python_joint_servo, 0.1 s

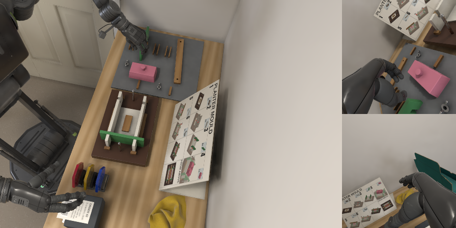R joints 47 56 -28 114 -117 52 -97, 532 -195 385, 30 82 -48, 94 -33 3, 96, tips 15 -12 123, 21 106 124, 4 106 125, -13 107 122, -28 104 102. L joints 61 104 -91 122 29 -29 52, 342 495 138, 14 22 -96, -99 6 -13, 28, tips 15 -25 124, 24 -68 125, 6 -68 125, -9 -40 66, -21 -39 60. Torso joints 376. Base. Camera 807 -282 1151, -15 47 -87, 88 46 10
right.servo_j([0.814, 0.981, -0.497, 1.985, -2.050, 0.905, -1.688])
right.gripper.move(0.096)
right.move_thumb(0.015, -0.012, 0.123)
right.move_index(0.021, 0.106, 0.124)
right.move_middle(0.004, 0.106, 0.125)
right.move_ring(-0.013, 0.107, 0.122)
right.move_little(-0.028, 0.104, 0.102)
left.servo_j([1.059, 1.814, -1.592, 2.124, 0.500, -0.510, 0.899])
left.gripper.move(0.028)
left.move_thumb(0.015, -0.025, 0.124)
left.move_index(0.024, -0.068, 0.125)
left.move_middle(0.006, -0.068, 0.125)
left.move_ring(-0.009, -0.040, 0.066)
left.move_little(-0.021, -0.039, 0.060)
torso.move(0.376)
base.move(0.000, 0.000, 0.000)

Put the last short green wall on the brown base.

left.servo_j([1.039, 1.830, -1.579, 2.059, 0.549, -0.583, 0.926])
left.gripper.move(0.027)
left.move_thumb(0.015, -0.026, 0.124)
left.move_ring(-0.009, -0.040, 0.065)
left.move_little(-0.021, -0.039, 0.059)
